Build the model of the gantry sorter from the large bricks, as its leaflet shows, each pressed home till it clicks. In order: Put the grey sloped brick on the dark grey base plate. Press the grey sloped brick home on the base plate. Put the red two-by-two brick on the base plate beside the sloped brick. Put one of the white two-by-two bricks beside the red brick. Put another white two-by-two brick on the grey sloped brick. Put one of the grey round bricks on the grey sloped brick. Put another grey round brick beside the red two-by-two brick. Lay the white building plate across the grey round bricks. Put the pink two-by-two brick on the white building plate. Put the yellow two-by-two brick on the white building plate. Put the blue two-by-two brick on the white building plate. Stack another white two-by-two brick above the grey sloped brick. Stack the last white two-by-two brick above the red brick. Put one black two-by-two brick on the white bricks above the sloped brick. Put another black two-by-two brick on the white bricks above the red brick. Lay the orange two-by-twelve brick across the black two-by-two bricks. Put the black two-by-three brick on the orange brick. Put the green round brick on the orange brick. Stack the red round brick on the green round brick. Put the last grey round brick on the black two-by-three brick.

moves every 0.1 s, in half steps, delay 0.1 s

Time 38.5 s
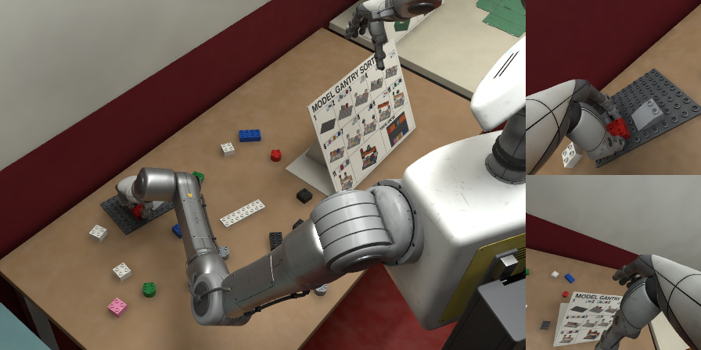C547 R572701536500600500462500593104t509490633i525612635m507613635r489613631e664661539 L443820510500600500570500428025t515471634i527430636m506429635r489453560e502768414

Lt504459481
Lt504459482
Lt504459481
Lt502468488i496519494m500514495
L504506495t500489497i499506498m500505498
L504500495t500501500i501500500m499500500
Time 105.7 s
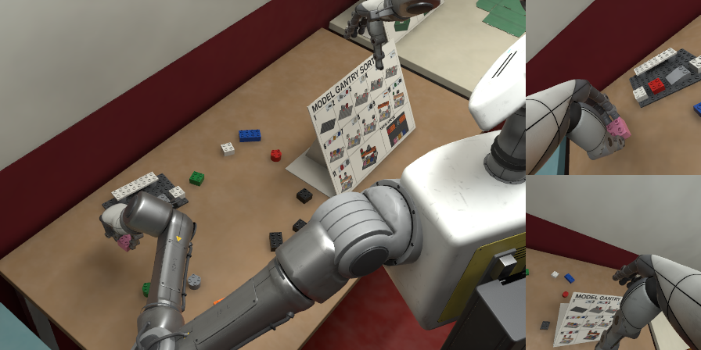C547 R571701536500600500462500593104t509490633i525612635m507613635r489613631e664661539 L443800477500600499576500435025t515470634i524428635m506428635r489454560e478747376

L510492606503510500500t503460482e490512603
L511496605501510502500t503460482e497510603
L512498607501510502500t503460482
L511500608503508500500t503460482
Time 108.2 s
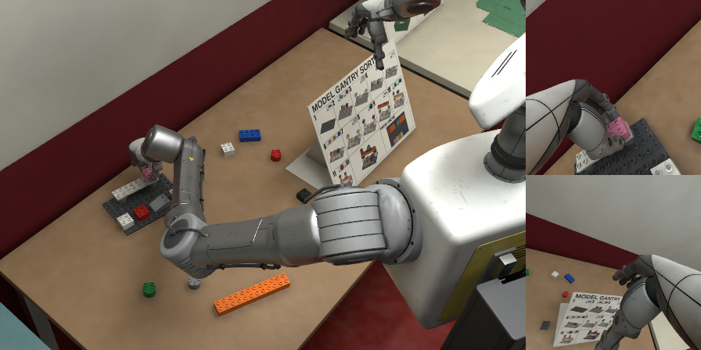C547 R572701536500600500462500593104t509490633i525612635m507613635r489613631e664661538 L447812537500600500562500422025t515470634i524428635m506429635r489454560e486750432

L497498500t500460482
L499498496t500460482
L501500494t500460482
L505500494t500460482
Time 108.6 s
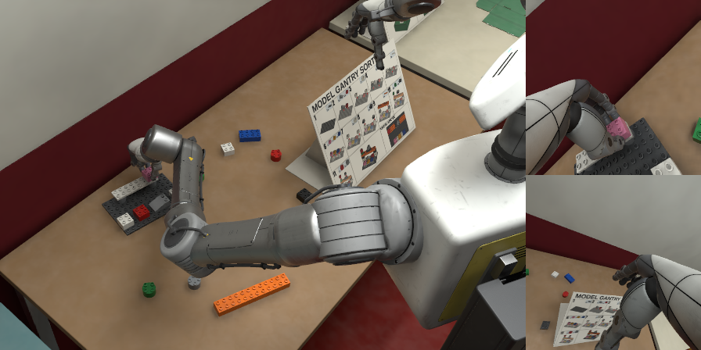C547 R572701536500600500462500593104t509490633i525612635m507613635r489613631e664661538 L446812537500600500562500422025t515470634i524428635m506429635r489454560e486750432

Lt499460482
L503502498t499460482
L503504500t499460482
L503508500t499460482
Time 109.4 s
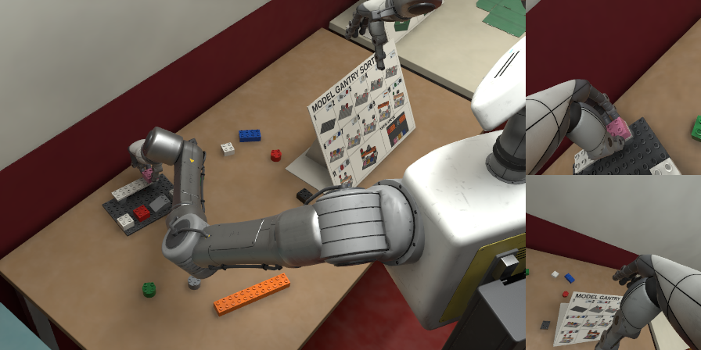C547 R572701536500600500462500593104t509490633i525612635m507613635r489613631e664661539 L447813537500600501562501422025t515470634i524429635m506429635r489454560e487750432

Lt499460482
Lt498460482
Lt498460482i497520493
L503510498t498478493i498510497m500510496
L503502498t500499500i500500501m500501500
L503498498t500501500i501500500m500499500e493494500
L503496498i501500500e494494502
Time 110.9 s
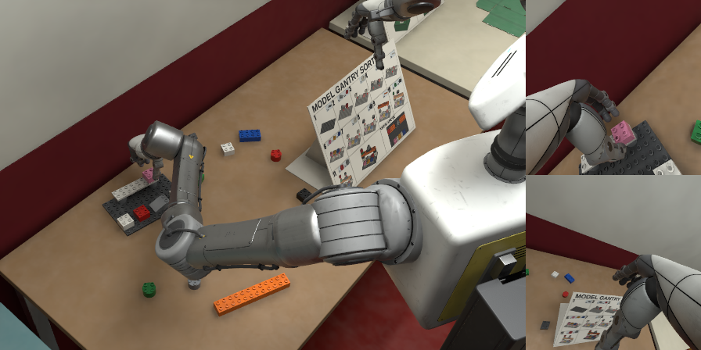C547 R572701536500600500462500593104t509490633i525612635m507613635r489613631e664661538 L448805537500600501561501421046t514480634i525418635m507418635r489455567e483748429

L566414492498510501500r500501503
L585428491497514500500
L599446491499516498500
L606460490499516498500e503504498
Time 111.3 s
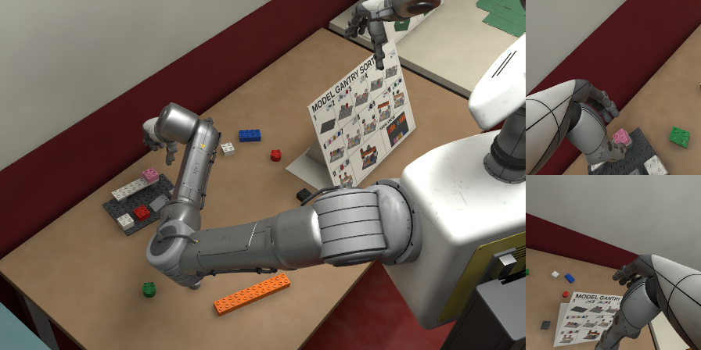C547 R572701536500600500462500593104t509490633i525612635m507613635r489613631e664661538 L460790536500600501556501417045t514480634i525419635m507419635r489457571e481747425

L609470491499518498500e507506503
L613476490499518498500e513510508
L615482489497518500500
L615486489497518500500
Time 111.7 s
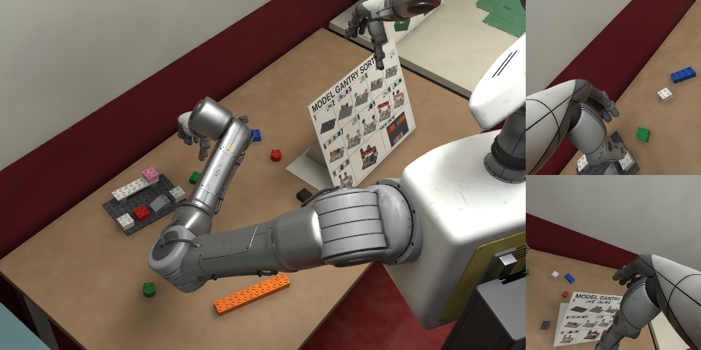C547 R572701536500600500462500593104t509490633i525612635m507613635r489613631e664661538 L485783534500600501544501410045t514480634i525419635m507419635r489457571e483750424

L615488489499518498500
L615492489499518498500
L615494489499518498500
L613494490499518498500
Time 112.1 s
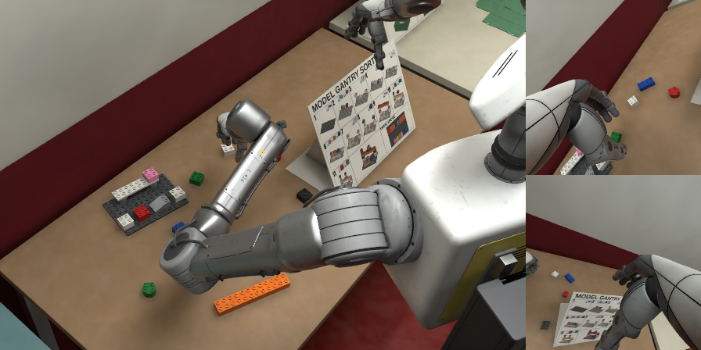C547 R572701536500600500462500593104t509490633i525612635m507613635r489613631e664661538 L510781531500600501532501405045t514480634i525419635m507419635r489457571e489755427

L613496490499520498500e531512529
L615500489500520500500e532512531
L612502488498518501500
L612502488499518498500
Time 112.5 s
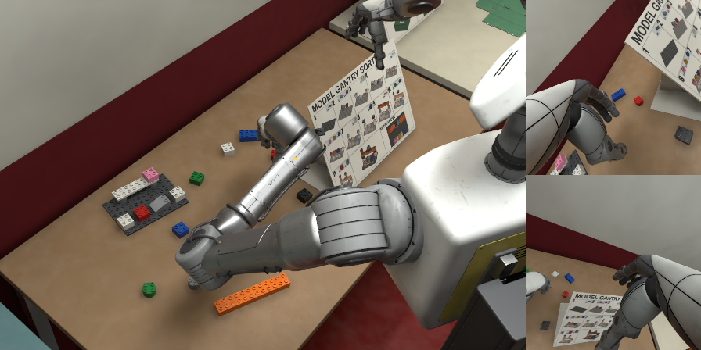C547 R572701536500600500462500593104t509490633i525612635m507613635r489613631e664661538 L534781529500600501518501402045t514480634i525419635m507419635r489457571e497758433

L612504488499518498500
L611508487500518500500
L609510488500518500500
L609514488499518498500e551510530
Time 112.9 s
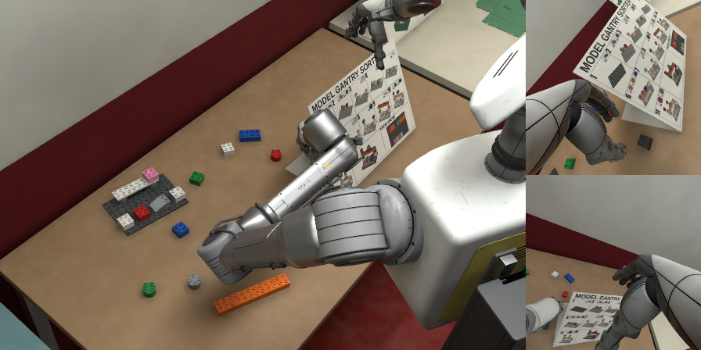C547 R572701536500600500462500593104t509490633i525612635m507613635r489613631e664661538 L558782527499600500505500400045t514480634i525419635m507419635r489457571e508762439

L608518489499518498500e550508528
L607524488500516500500e554510523
L605530489500516500500e556512519
L601538489502516499500e555512515
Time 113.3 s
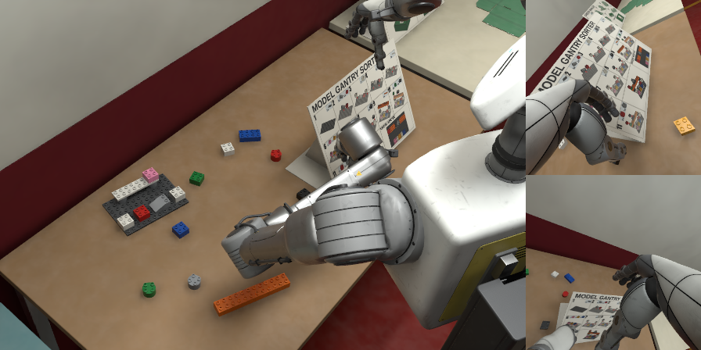C547 R572701536500600500462500593104t509490633i525612635m507613635r489613631e664661538 L579786526499600500494500400045t514480634i525419635m507419635r489457571e517764443

L592554488502516499500e549512507
L581570489499514498500
L559576492500510497500
L533574494
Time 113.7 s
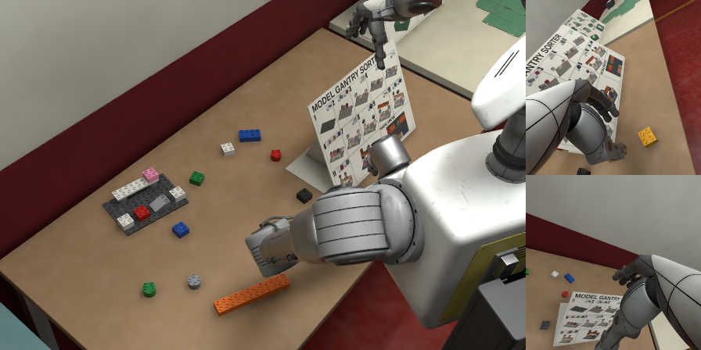C547 R572701536500600500462500593104t509490633i525612635m507613635r489613631e664661538 L600798524499600499482499402045t514480634i525419635m507419635r489457571e529767445

L514560495502502499500
L502540496
L498522497
hold
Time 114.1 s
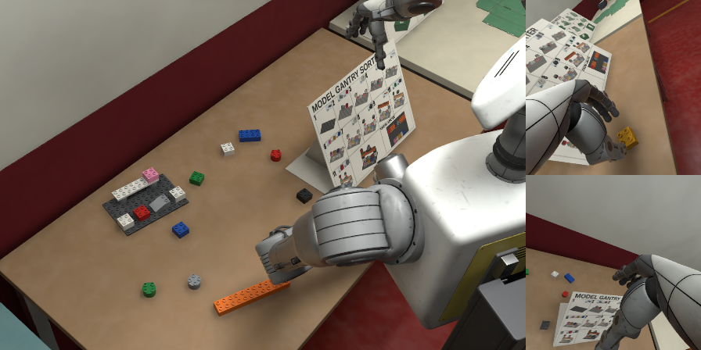C547 R572701536500600500462500593104t509490633i525612635m507613635r489613631e664661538 L605811523499600500480500402045t514480634i525419635m507419635r489457571e533770442

hold
hold
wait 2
L497500495
hold
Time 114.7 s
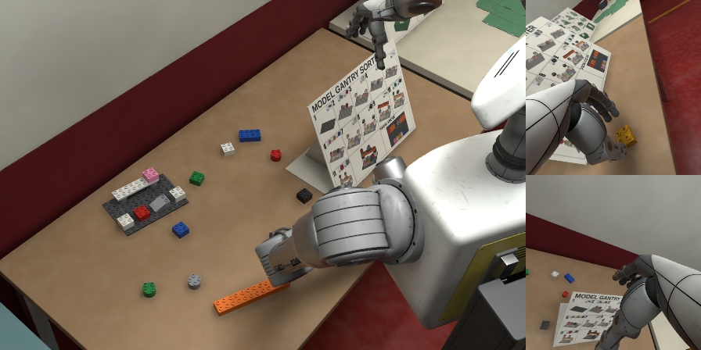C547 R572701536500600500462500593104t509490633i525612635m507613635r489613631e664661538 L605812523500600500480500402045t514480634i525419635m507419635r489457571e532770441

L498498497
hold
hold
L496520498i500501500m500501500
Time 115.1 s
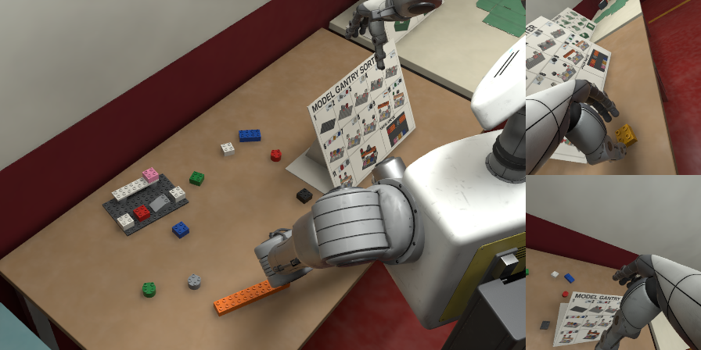C547 R572701536500600500462500593104t509490633i525612635m507613635r489613631e664661538 L604812523500600500480500402045t514480634i525419635m507419635r489457571e532770441

L494540499500498500500t501496500i500505500m500505500e499502496
L496540498
L499530498i500505500m500505500
L500516497t500497500i500505500m500505500
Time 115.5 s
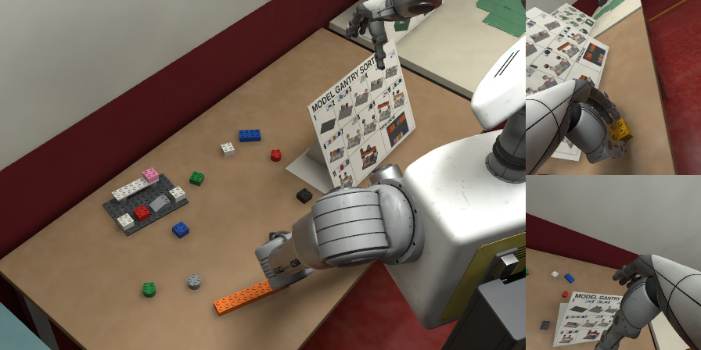C547 R572701536500600500462500593104t509490633i525612635m507613635r489613631e664661538 L604820523499600500481500402037t514477634i525423635m507423635r489457571e533771440

Li500505500m500505500
Lt500497500i500505500m500505500
Lt500497500i500505500m500505500
Lt500501500i500505500m500502500
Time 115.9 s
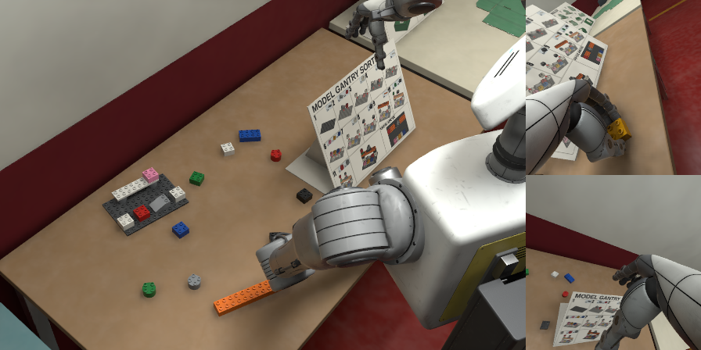C547 R572701536500600500462500593104t509490633i525612635m507613635r489613631e664661538 L604821523500600500481500402029t514475634i525429636m507430636r489457571e533771439

Lt501485497i499506498m500506497r500500499
Lt503468490i498513495m499513494r500500497
Lt505457482i497519492m499518491
Lt505459482r500500497
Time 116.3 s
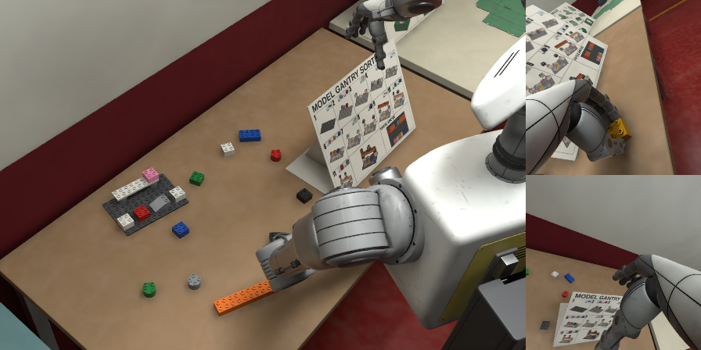C547 R572701536500600500462500593104t509490633i525612635m507613635r489613631e664661538 L604821523500600500481500402025t515472634i525431635m506431635r489457569e533771439

Lt505459483i498522492m499520491r500500497
L498494497t504460483i498522492r500500497
L498474497t504459483r500500497
L496450498t505459482r500499497
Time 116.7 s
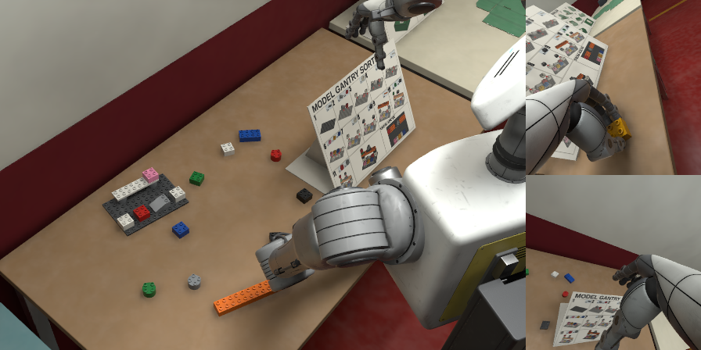C547 R572701536500600500462500593104t509490633i525612635m507613635r489613631e664661538 L604819523500600500481500402025t515472634i526431635m506431635r489457565e533771439

L484424499500498500500t505459482r500499497
L472406498500496500500t505459482e472482523
L456404500500494500500t504459483r500499498e464480521
L438414500498490501500t504459483e459480515
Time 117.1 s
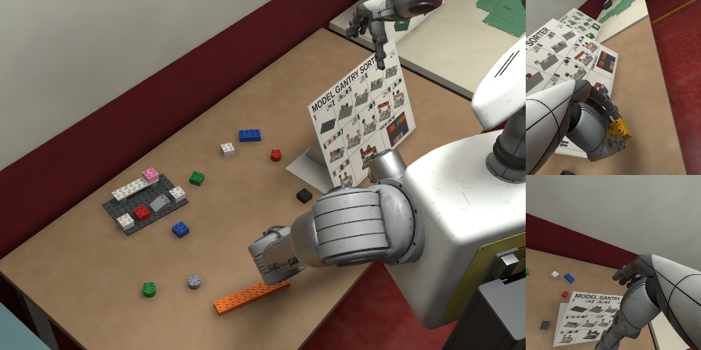C547 R572701536500600500462500593104t509490633i525612635m507613635r489613631e664661538 L598801523500600501483501401025t515472634i526431635m506431635r489455562e527768442

L424426500498488501500t504459483r500499499
L412438501498488501500t504459482r500498499
L405450502500486500500t504459482
L401458502500484500500t504459482
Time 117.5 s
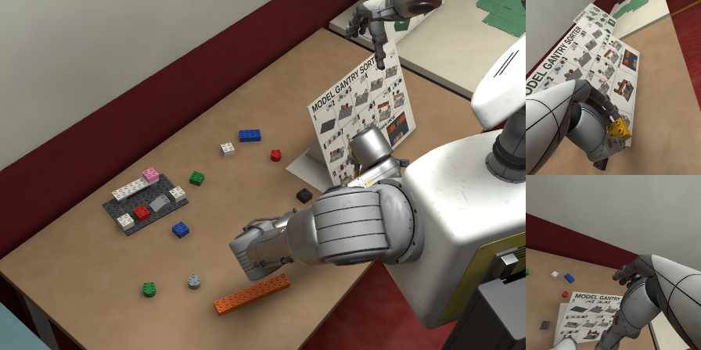C547 R572701536500600500462500593104t509490633i525612635m507613635r489613631e664661539 L582788524500600500491500400025t515472634i526431635m506431635r489454560e519765442

L398468502498484501500t504459483
L396474503498484501500t504459483e441480483
L396478503501484502500t504459483
L395480501501484502500t504459482
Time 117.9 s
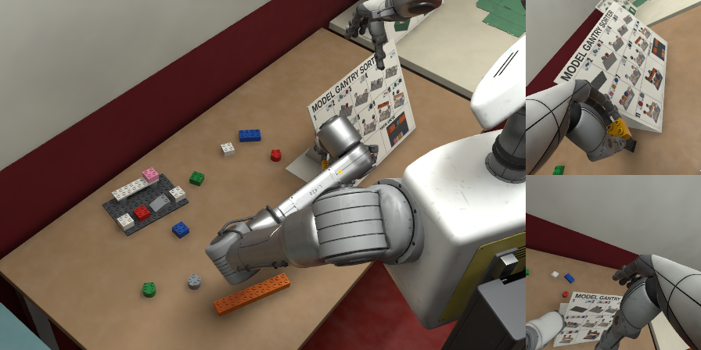C547 R572701536500600500462500593104t509490633i525612635m507613635r489613631e664661538 L557781525500600500505500400025t515472634i526431635m506431635r489453560e504762436

L395484501498484501500t504459482
L395488501498484501500t504459482
L394492502501484502500t504459483
L394494502501484502500t504459483e453476472
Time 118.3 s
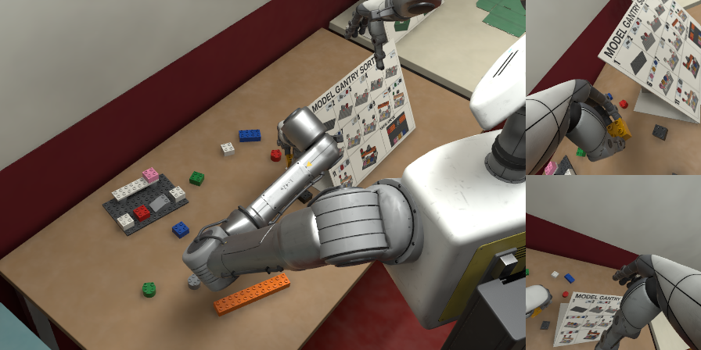C547 R572701536500600500462500593104t509490633i525612635m507613635r489613631e664661539 L534779526500600500517500401025t515472634i526431635m506431635r489453560e494758429

L395494501500484500500t504459482
L396494503500484500500t504459482
L395498501501484502500t504459482
L395500501501484502500t504459482
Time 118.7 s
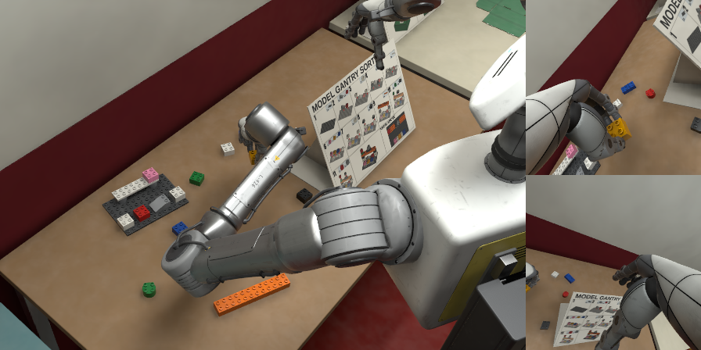C547 R572701536500600500462500593104t509490633i525612635m507613635r489613631e664661539 L511779526501600500528500404025t515472634i526431635m506431635r489453560e486753423

L398502502501484502500t504459482
L396502503501484502500t504459483
L395504501501482502500t504459483
L396506503501482502500t504459482e478478494
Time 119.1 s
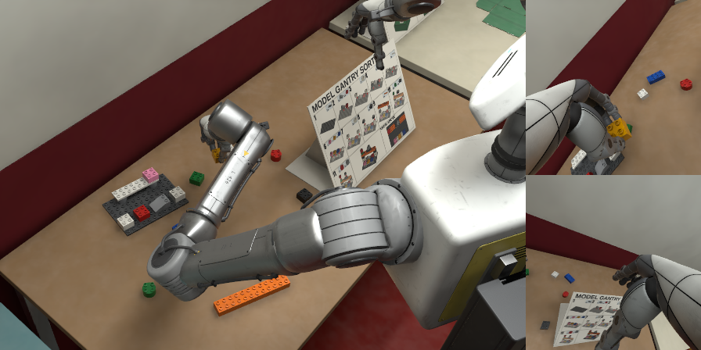C547 R572701536500600500462500593104t509490633i525612635m507613635r489613631e664661539 L490779527501600500538500408025t515472634i526431635m506431635r489453560e481750420

L396510503501484502500t504459482
L398514502501484502500t504459482
L400518501501484502500t504459482
L401522502501484502500t504459482
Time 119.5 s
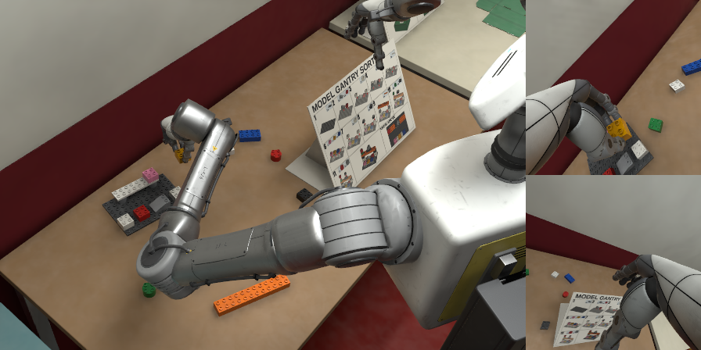C547 R572701536500600500462500593104t509490633i525612635m507613635r489613631e664661538 L465783528500600500551500414025t515472634i526431635m506431635r489453560e477745418

L404532503501484502500t504459482
L408542502501486502500t504459482
L420558501501488502500t504459482
L434570501501490502500t504459482
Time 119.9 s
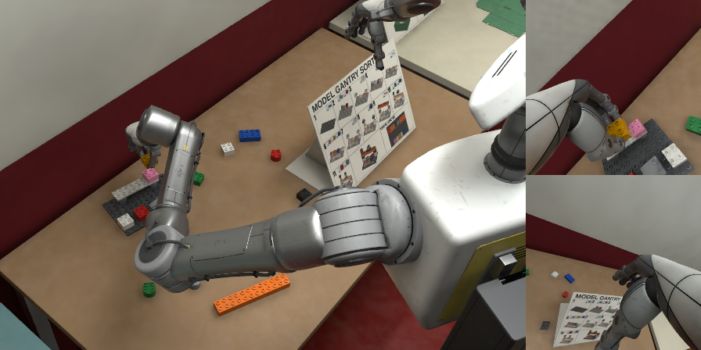C547 R572701536500600500462500593104t509490633i525612635m507613635r489613631e664661538 L444793529501600500559499420025t515472634i526431635m506431635r489453560e477744421

L458572500500492503500t504459482
L478564501t504459482
L496546501502498503500t504459482
L502526499t504459482
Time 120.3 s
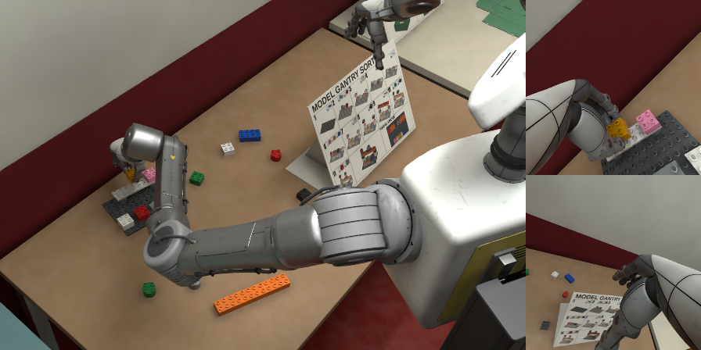C547 R571701536500600500462500593104t509490633i525612635m507613635r489613631e664661538 L437807529501600500563500422025t515472634i526431635m506431635r489453560e480747425

L506512498t504459482
Lt504459482
Lt504459482
Lt504459482
